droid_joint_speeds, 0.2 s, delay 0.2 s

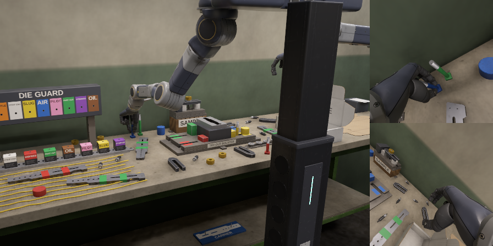R joints 104 85 -93 110 90 -44 -8, 423 -400 299, 15 3 -99, 97 20 15, 52, tips 15 13 124, 24 80 125, 7 80 125, -10 40 66, -21 39 59. L joints 25 41 -33 43 18 -43 7, 660 301 40, 0 0 -100, -99 -12 0, 6, tips 15 -34 124, 24 -53 125, 6 -55 126, -10 -41 65, -22 -39 59. Torso joints 746. Base. Camera -849 816 518, 85 -45 -27, -47 -88 1

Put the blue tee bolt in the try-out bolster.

[0.00, 0.00, 0.00, 0.00, 0.00, 0.00, 0.00, 0.45, 0.000, 0.000, 0.000, 0.000, 0.000, 0.000, 0.000, 0.000, 0.000, 0.000, 0.000, 0.000, 0.000, 0.000, 0.000, 0.03, 0.00, 0.00, 0.12, -0.01, -0.11, 0.00, 1.00, 0.004, 0.006, 0.002, 0.000, 0.000, 0.000, 0.000, 0.000, 0.000, 0.000, 0.000, -0.009, 0.001, -0.001, -0.007, 0.000, 0.000, 0.000, 0.00]
